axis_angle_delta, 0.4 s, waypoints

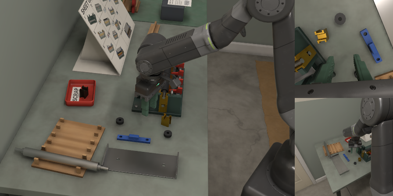R 531 113 85, 0 0 -100, -7 100 0, 38. Base. Camera 2 912 901, 44 -64 -63, -80 -59 5

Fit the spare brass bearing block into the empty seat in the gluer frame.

position: -0.5 -0.6 0.1; rotation: 0.00 0.00 -1.00 22.3
base: 0.0 0.0 0.0
